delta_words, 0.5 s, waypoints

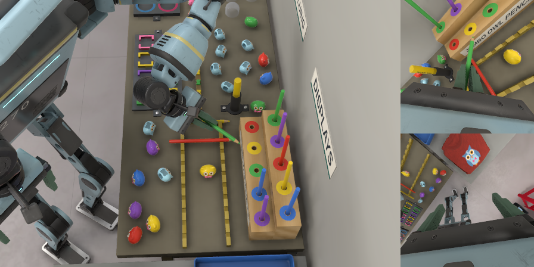R -301 810 340, 0 100 0, -56 0 -83, 110. L 33 1111 716, 71 71 3, -55 57 -62, 9. Camera 1206, 0 85 53, 100 0 0

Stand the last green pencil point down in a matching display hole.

R up 1 tipaway 0 L right 52 up 46 near 55 tipaway 42 cw 43 tipleft 1 close 2
